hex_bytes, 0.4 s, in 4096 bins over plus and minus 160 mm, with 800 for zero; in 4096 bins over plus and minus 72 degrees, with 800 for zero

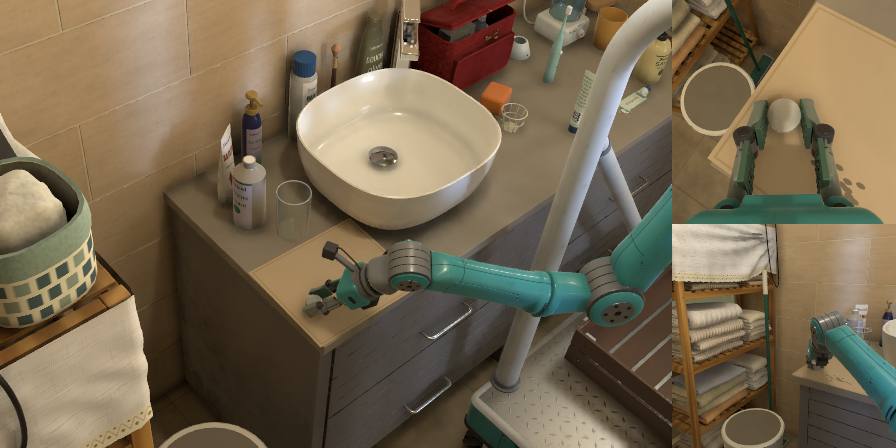R 49 1317 1088, -68 71 20, 28 0 96, 31. Camera 1340, 5 71 70, 100 -7 0

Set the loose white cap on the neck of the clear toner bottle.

8498007C5800800800FFF
